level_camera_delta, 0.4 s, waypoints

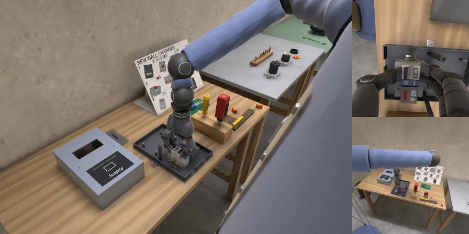R 26 715 729, -2 100 1, -77 -2 64, 37, tips 0 -29 175, 15 30 177, -15 30 177. Base. Camera 790, 1 60 80, 100 -2 0

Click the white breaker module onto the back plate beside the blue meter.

R500515500500500500485t500531486i500473491m500473491 B500500500
